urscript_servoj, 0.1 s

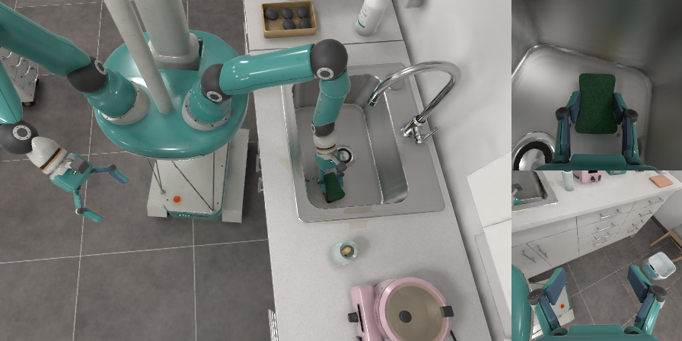R joints -19 7 118 32 31 94, 453 -5 1125, 35 67 -65, 93 -31 18, 96. L joints 80 32 126 124 37 -1, 259 586 775, 60 28 -75, 41 -91 -1, 52. Torso joints 536. Camera 646 341 1920, -35 -2 -94, -7 100 1
servoj([-0.3382, 0.1181, 2.0532, 0.5595, 0.5348, 1.6488]) # right
rq_move(0) # right
servoj([1.3983, 0.5608, 2.2037, 2.1722, 0.6533, -0.0190]) # left
rq_move(116) # left
set_torso([0.536])

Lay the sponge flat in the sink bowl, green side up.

servoj([1.3975, 0.5623, 2.2027, 2.1731, 0.6528, -0.0193]) # left
rq_move(49) # left
